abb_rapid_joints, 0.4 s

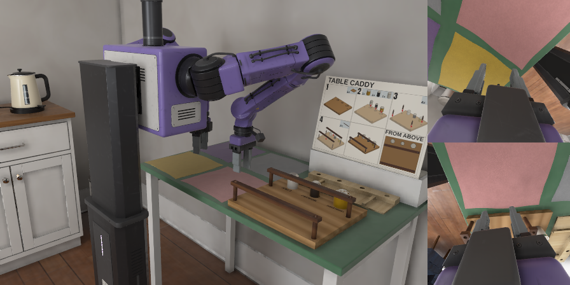R joints 111 39 42 134 -86 -63 16, 317 -143 98, 0 0 -100, 100 8 0, 47. L joints 111 25 48 131 -79 -62 50, 313 84 112, 0 0 -100, -92 -39 0, 55. Torso joints 828. Base. Camera -597 -981 567, 65 70 -29, 74 -68 1
T_ROB_R: MoveAbsJ [110.8,38.8,42.0,134.3,-86.2,-63.3,15.5], vmax, fine, tool0;
T_ROB_R: g_MoveTo 46.8;
T_ROB_L: MoveAbsJ [111.4,25.3,47.9,130.6,-79.0,-62.4,49.8], vmax, fine, tool0;
T_ROB_L: g_MoveTo 55.0;
Set_torso [827.7];
Set_base [0.0,0.0,0.0];

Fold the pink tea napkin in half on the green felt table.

T_ROB_R: MoveAbsJ [108.2,38.2,39.9,137.6,-93.7,-63.1,26.3], vmax, fine, tool0;
T_ROB_L: MoveAbsJ [106.2,19.6,48.3,129.8,-84.9,-61.6,41.7], vmax, fine, tool0;
T_ROB_L: g_MoveTo 49.0;
Set_torso [828.9];
